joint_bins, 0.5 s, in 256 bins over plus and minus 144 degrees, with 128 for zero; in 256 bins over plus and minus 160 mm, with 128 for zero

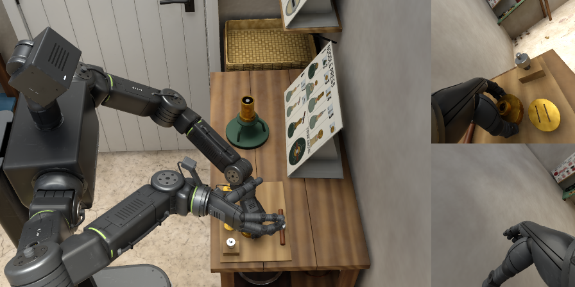R joints -8 124 21 135 -153 71 15, 525 -304 625, 96 27 -4, 27 -96 2, 81, tips 13 -10 103, 18 89 104, 3 90 105, -11 90 102, -24 88 86. L joints 50 17 -82 60 80 -35 -35, 533 2 24, 0 0 -100, -38 92 0, 51, tips 12 -7 105, 20 -70 106, 5 -70 105, -8 -33 52, -17 -33 47. Torso joints 853. Base. Camera 410 -873 1473, 2 65 -76, 100 -8 -4

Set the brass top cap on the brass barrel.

128 128 128 128 128 128 128 255 128 128 128 128 128 128 128 128 128 128 128 128 128 128 128 129 133 127 140 109 127 157 114 128 127 128 128 128 128 128 127 128 128 128 126 128 127 126 128 128 128 128
